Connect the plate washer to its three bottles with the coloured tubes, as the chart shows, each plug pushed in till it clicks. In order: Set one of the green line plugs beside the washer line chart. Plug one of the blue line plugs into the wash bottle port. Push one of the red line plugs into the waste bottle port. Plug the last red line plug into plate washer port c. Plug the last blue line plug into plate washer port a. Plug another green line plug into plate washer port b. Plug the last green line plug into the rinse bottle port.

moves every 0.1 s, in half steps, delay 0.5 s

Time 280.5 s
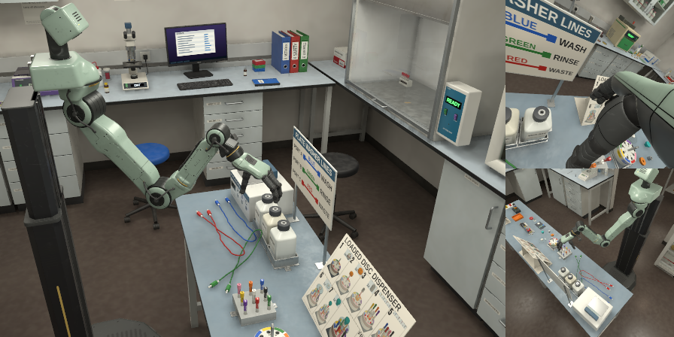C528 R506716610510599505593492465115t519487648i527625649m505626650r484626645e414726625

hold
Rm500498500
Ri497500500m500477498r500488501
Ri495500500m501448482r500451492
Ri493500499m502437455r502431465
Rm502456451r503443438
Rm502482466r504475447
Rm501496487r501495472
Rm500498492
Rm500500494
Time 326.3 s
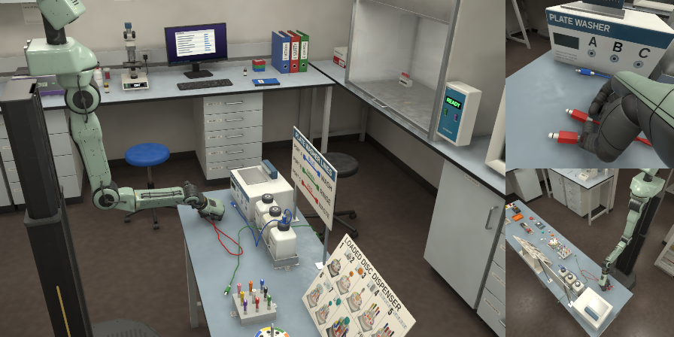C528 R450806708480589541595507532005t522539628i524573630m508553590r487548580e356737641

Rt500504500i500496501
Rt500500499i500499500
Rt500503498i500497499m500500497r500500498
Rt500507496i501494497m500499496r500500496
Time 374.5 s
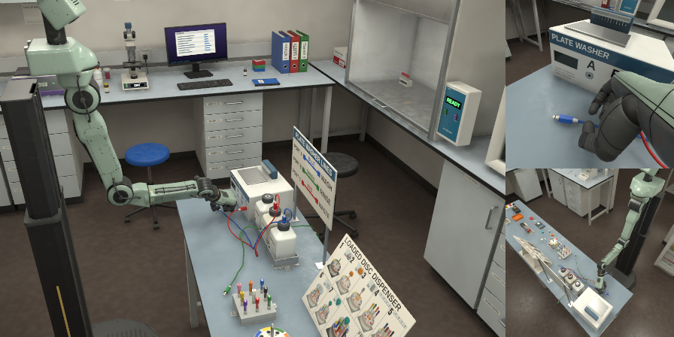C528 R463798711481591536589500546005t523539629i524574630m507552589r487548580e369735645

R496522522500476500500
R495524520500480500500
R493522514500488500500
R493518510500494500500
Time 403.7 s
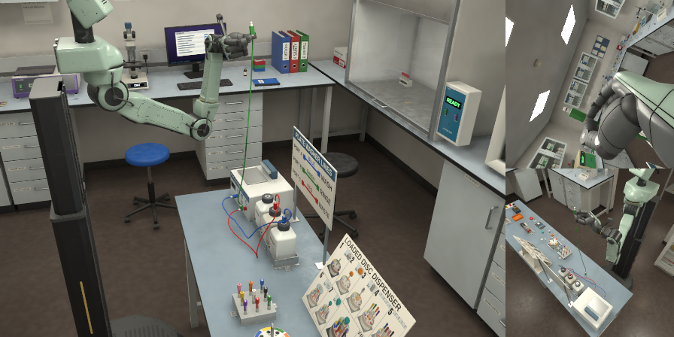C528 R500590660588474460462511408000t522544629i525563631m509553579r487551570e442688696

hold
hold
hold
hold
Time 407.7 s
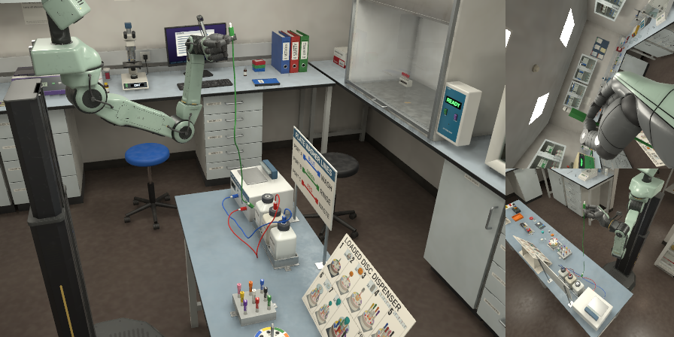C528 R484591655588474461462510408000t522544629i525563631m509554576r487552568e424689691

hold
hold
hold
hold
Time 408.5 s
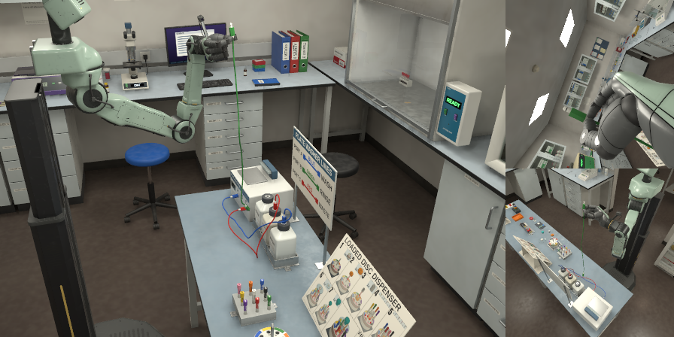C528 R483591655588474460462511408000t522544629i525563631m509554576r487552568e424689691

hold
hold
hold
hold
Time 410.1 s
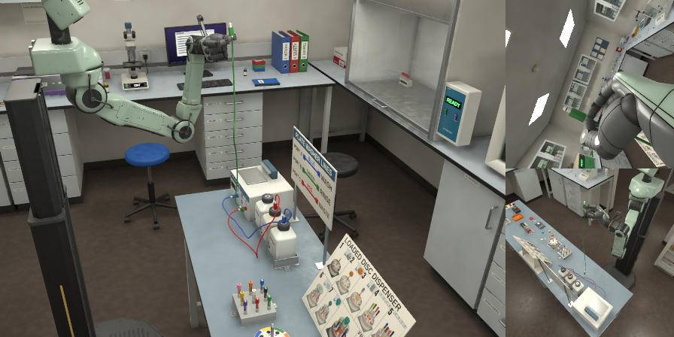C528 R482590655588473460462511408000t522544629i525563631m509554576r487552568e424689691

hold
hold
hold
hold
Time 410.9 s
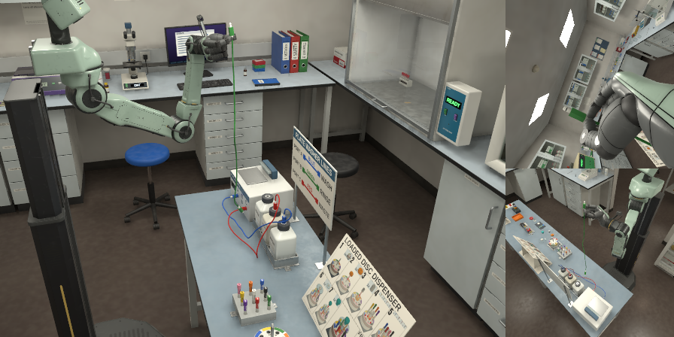C528 R482590655588473460462511408000t522544629i525563631m509554576r487552568e424689691

R467506540
R447508562498496502500
R436510579498494504500t501508496i502492496r500500499
R431516589498492504500
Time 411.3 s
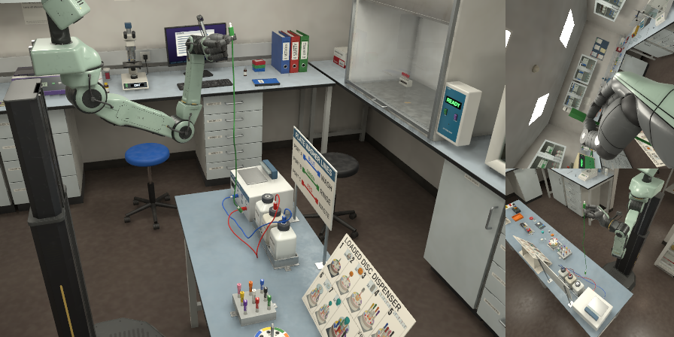C528 R482590655588473460462511408000t522544629i525563631m509554576r487552568e424689691

R431520595498490504500t501510495i502491495
R433522597498490504500t501512495i501490494
R437524598498490504500t501513494i501489493
R438526600498490504500t501514493i501487492
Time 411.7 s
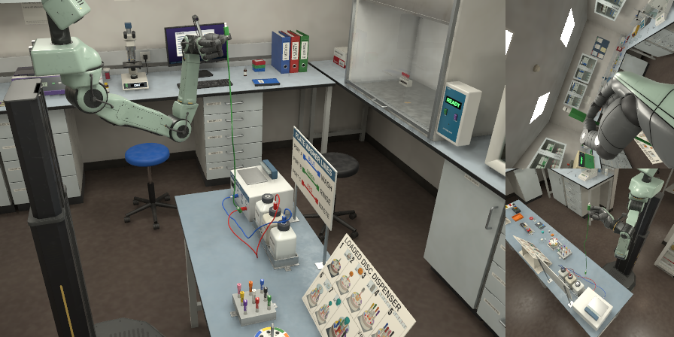C528 R478591660588474461463510408000t522544629i525563631m509554576r487552568e418690697

R438528600498490504500t502516491i503485490
R440534600498490504500t502515492i503486491
R443540598498490504500
R449554588
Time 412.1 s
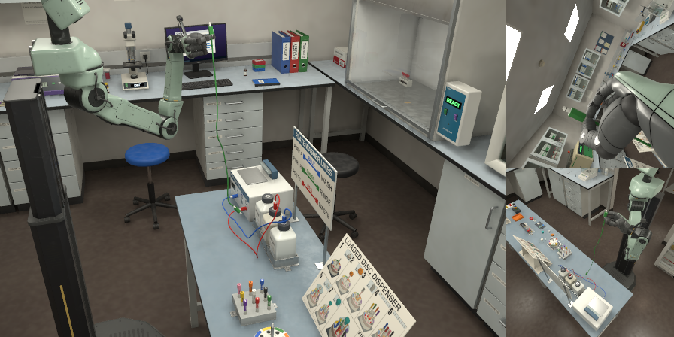C528 R461596684592476469470507405000t523544629i527563631m509554576r487552567e403693708

R458568575500496502500t502516491
R474576550
R488576527
R497566512
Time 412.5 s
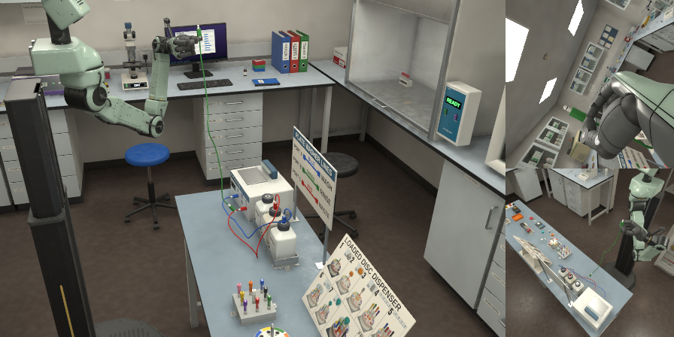C528 R449601703595478476476505403000t522545629i525563631m509554576r487552567e387695716

R502552502
R507544484
R514544467t502514493i503487492
R524552444t501510495i502491495m500501499
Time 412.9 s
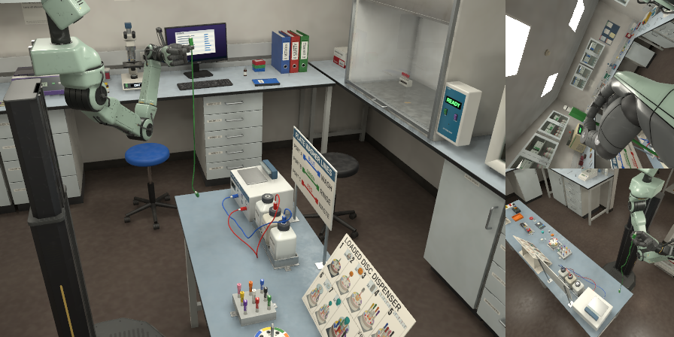C528 R438616723596479480480504402000t522545629i525563631m509554576r487552567e376700715

R534558426t501508496i502493496
R541558411i501492495
R541556403500500502500t501510495i501490494
R541552401499498508500t501512494i502489493
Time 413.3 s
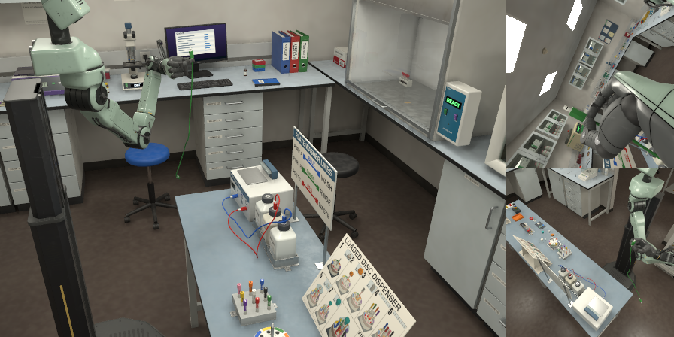C528 R438629723596479480481504402000t522545629i525563631m509554576r487552567e374707709

R542548399499498516500t502513493i502488492
R541548401498496522500t501515492i501487491
R543554405500496526500t502516491i503485490
R543562411500496530500
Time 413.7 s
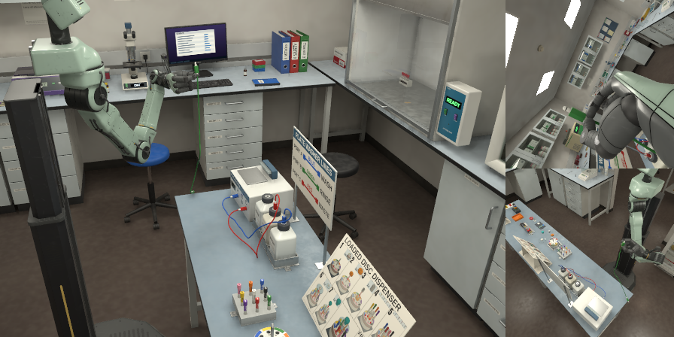C528 R444639711596479481481504402000t523544629i526563631m509555575r487552567e375718695

R542570417497494534500
R540578427497492536500
R537584437497492538500
R536590447497494540500
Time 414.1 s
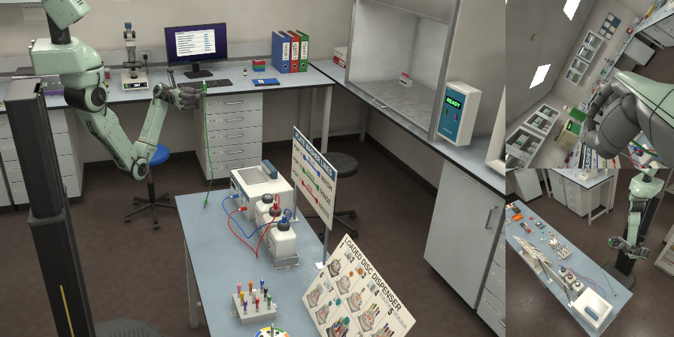C528 R454653686598489484484501401000t522545629i526563631m509555575r487552567e375728677

R535596455497492540500
R533600466499492542500
R530604476499492542500
R523608490497492542500
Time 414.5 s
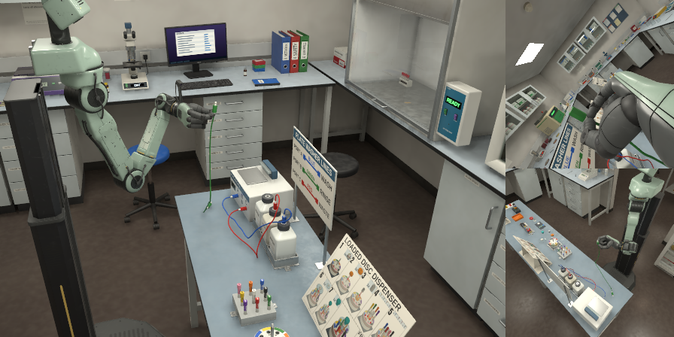C528 R464669668599512489489497401000t522545629i525563631m509555575r487552567e373733663

R518608505497490542500
R510606523497490544500
R505602538497490544500
R498598552497490542500
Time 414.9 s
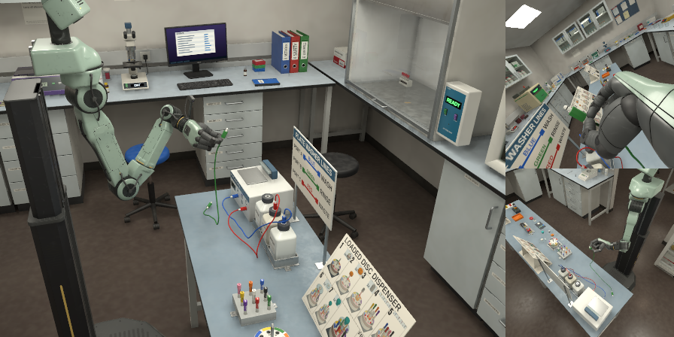C528 R471691658592540494497493400000t522545629i525563631m509555575r487552567e370735653

R494592560497492540500
R489590565499492540500
R487590569499490538500
R485588569499490534500
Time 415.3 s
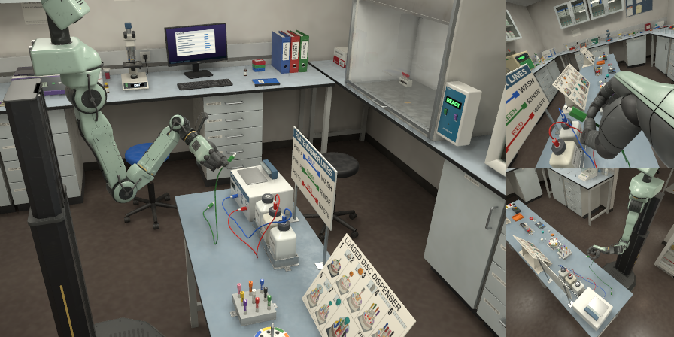C528 R474713658578563499505492400000t522545629i525563631m509555575r487552567e370735651

R483590567500490532500
R479590567500490530500
R477592566500490528500
R475592566500494528500
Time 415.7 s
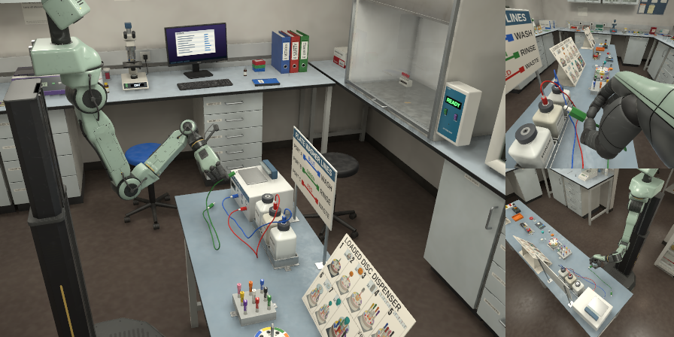C528 R473735669555583501514492401000t522545629i525563631m509555575r487552567e374734655

R473594564500496526500
R477592560501498516500
R486590555
R509576543
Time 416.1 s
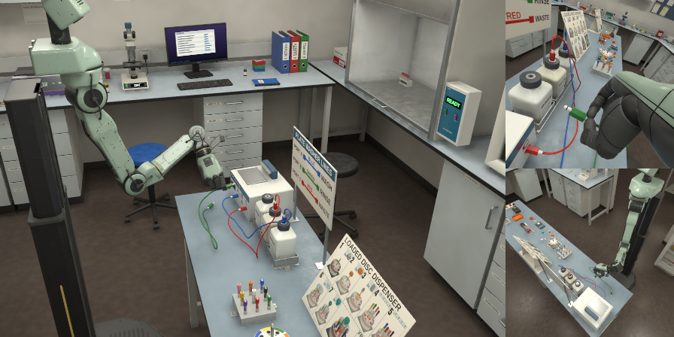C528 R468759687530595503523496403000t522545629i525563631m509555575r487552567e377732660

R532558530
R547532522
R545512515
R527500508
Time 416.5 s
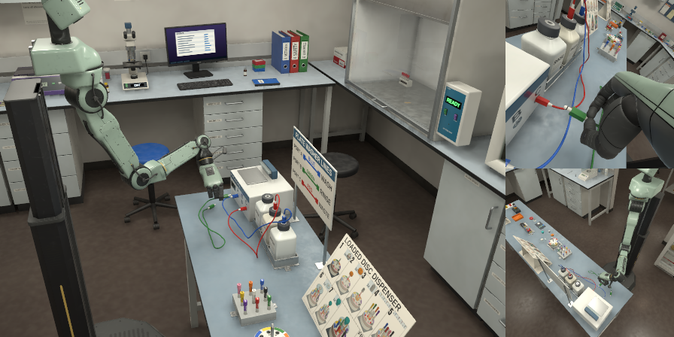C528 R462780701513599503526499404000t522545629i525563631m509555575r487552567e381729667

R508498503
R500498500t502514492i503487491
Rt501510495i502491494
Rt501508496i501493496
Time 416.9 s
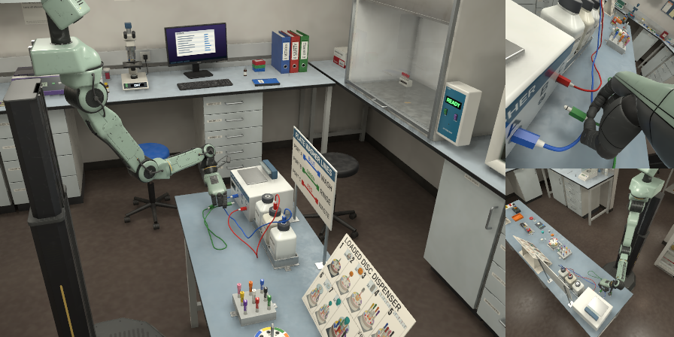C528 R465793708512599503526499404000t522545629i525563631m509555575r487552567e388725675

R504500500
R510500503498496504500
R514498505497494508500
R514498505498494506500
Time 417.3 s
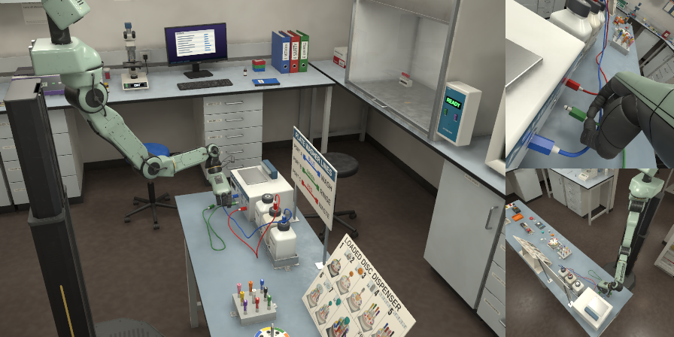C528 R470793710512599503526500404000t522545629i525563631m509555575r487552567e390723677

R512500505498496504500
R506500502
hold
hold
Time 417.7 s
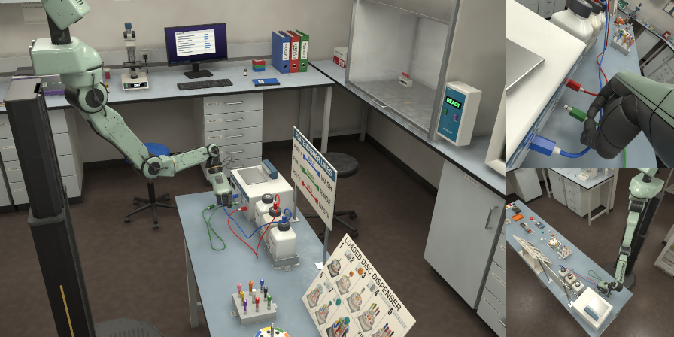C528 R471793710511599503528500404000t522545629i525563631m509555575r487552567e391722677

hold
hold
R504500500500500502500
R508498503500500504500
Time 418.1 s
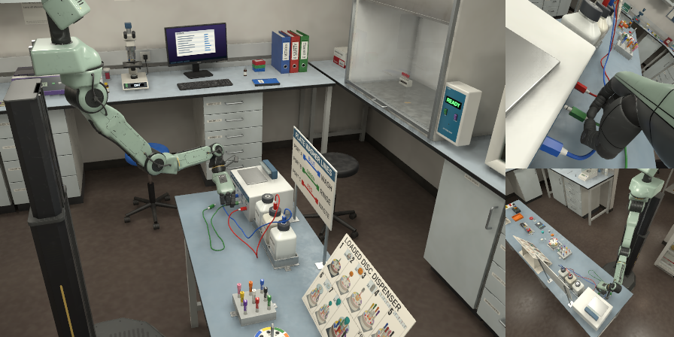C528 R473793711507600502531499405000t522545629i525563631m509555575r487552567e395720679

R510498505
R510500505
R510500503
R510498503500500500500
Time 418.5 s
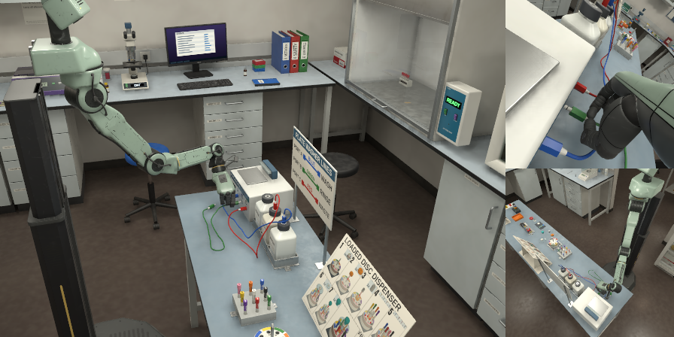C528 R473793711508600502530499405000t522545629i525563631m509555575r487552567e394720679

Rt502509495i502491494m500499501
Rt502511494i502490493
Rt502512494i502488493
Rt503514493i503487492
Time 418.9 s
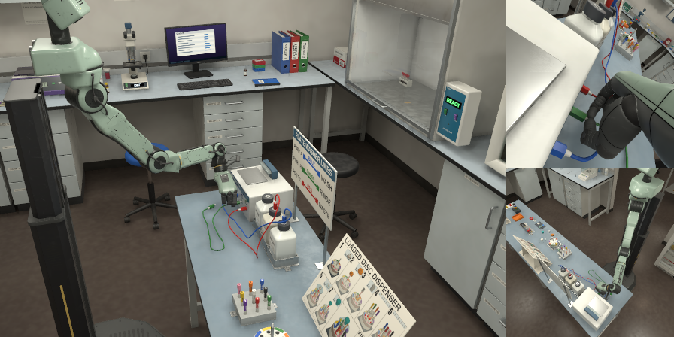C528 R475793711506600502530500405000t522545629i525563631m509555575r487552567e397718681

Rt503516491i503485490
R502498502502504494500
R500498502505506486500
R498500500508504477500
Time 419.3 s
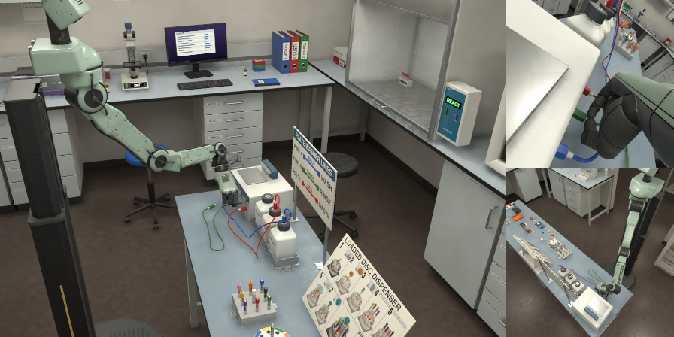C528 R475793711505600501530500405000t521545629i525563631m509554576r487552567e398717681

R498500498510502473500t503514492i503486491
R496500498512502473500t503515491
R498500500510502473500t503516491i503485490
R498500500508500479500
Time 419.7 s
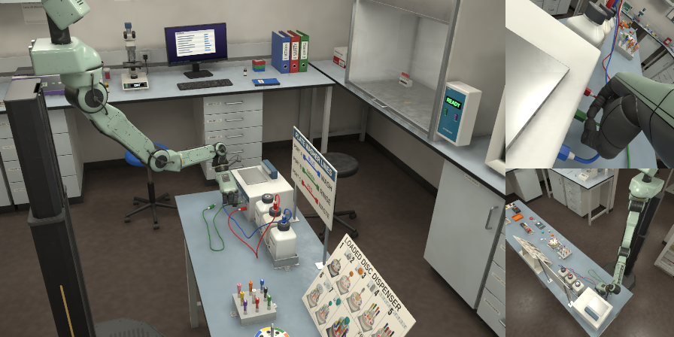C528 R476793712506600502530500405000t521545629i525563631m509554576r487552567e397718681

R500498500505500484500
R500498500
R500500502502500498500t504515491i503486490
Rt504516490i503484489
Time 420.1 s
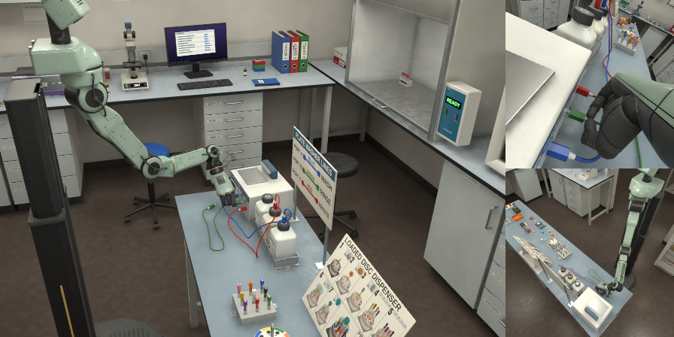C528 R476793712525596509527501404000t521545630i525563631m509554576r487552567e389724676

hold
R502498500
R506498500
R512500503
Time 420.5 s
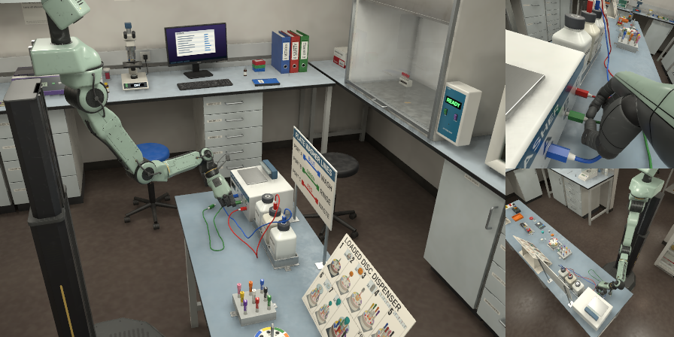C528 R476793712537592512527502404000t520545630i526563632m509554576r487552567e385727672

R518500507
R519498509
R519498509
R518498507
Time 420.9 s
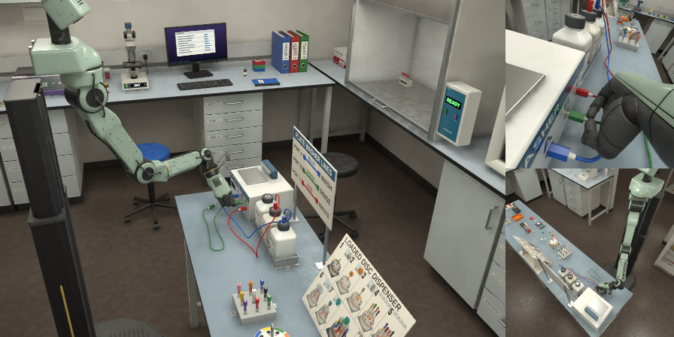C528 R477793712537592512527502404000t520545630i525563632m509554576r487552567e385727672

R512500505
hold
hold
hold
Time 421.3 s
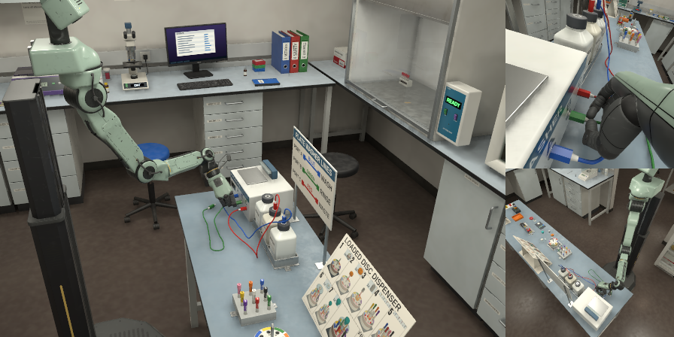C528 R478793712536592512527502404000t519545629i525563632m509554576r487552567e386726674

R508500505
R504500502
R500500500
R496500500
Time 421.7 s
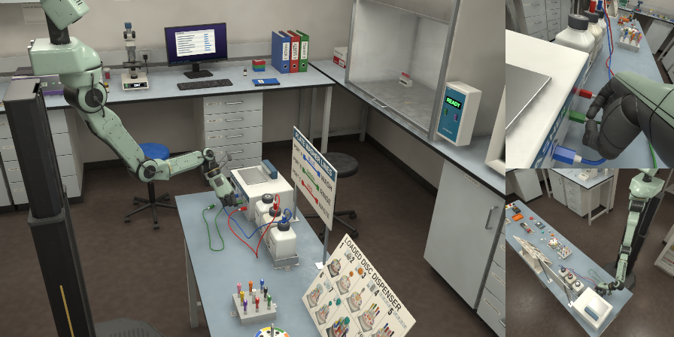C528 R479793713537592512527502404000t519545629i525563632m509554576r487552567e387725674

R494500498
R494500498t505515492i503486491
R494500498t504513493i503488492m500501499
Rt504515492i503487491
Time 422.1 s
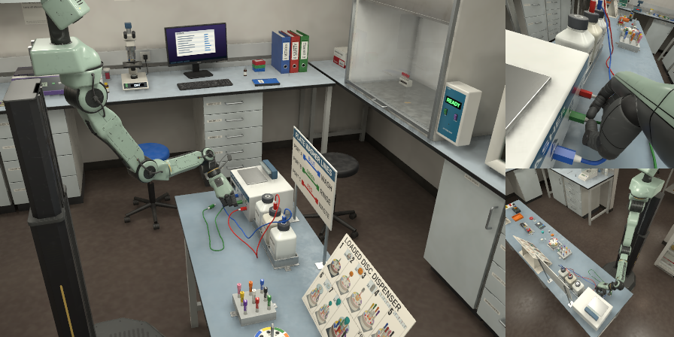C528 R479793713537592513527502404000t519545629i525563632m509554576r487552567e386726674

Rt504516491i503485490
Rt504517491
hold
Rm500499501
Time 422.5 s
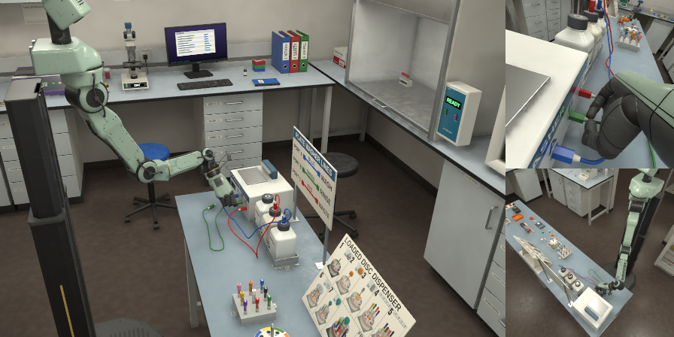C528 R478793713537592513527502404000t520544630i525563632m509554576r487552567e386726673

Rt503511493i502491493m500499504r500499503
R500500500t502502497i500502497m499499507r500497507
R502498502t501495499i498509498m499499511r500499509
R502496500t500494500i496510499m500499509r500499507
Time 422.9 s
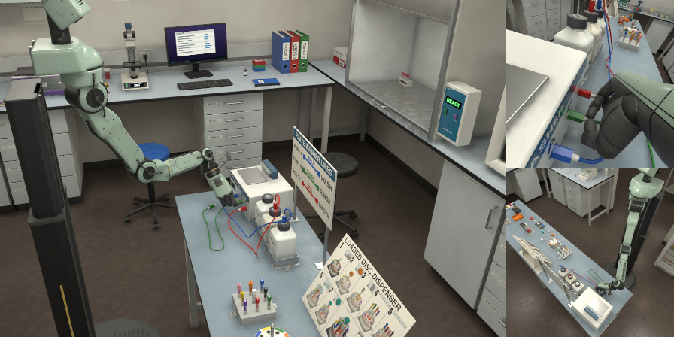C528 R478793713537592513527502404000t521544630i525563632m509555575r487552567e386726673

R486488495m500500507r500499506
R467476491i499503501m500500503
R443470488500494498500
R427474485500486498500
